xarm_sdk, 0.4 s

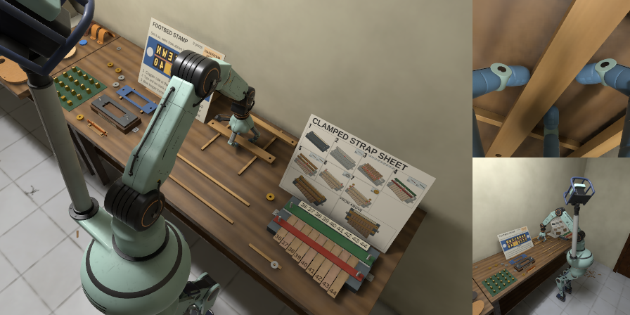R 509 64 836, 1 0 -100, 100 1 1, 51, tips 0 -32 136, 30 17 136, -30 17 136. Base. Camera -245 -525 1954, 48 39 -79, 63 -77 0
arm.set_servo_cartesian([508.5, 64.4, 835.9, 179.3, -0.1, 90.6])
arm.set_gripper_position(304)
arm.move_thumb(0.0, -31.9, 136.1)
arm.move_index(29.7, 17.1, 136.1)
arm.move_middle(-29.6, 17.1, 136.3)
base.move(0.0, 0.0, 0.0)

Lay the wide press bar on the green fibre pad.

arm.set_servo_cartesian([508.5, 64.4, 833.4, 179.3, -0.1, 90.6])
arm.set_gripper_position(278)
arm.move_thumb(0.0, -32.1, 136.1)
arm.move_index(25.1, 14.5, 134.4)
arm.move_middle(-24.5, 13.9, 134.6)
base.move(0.0, 0.1, 0.0)
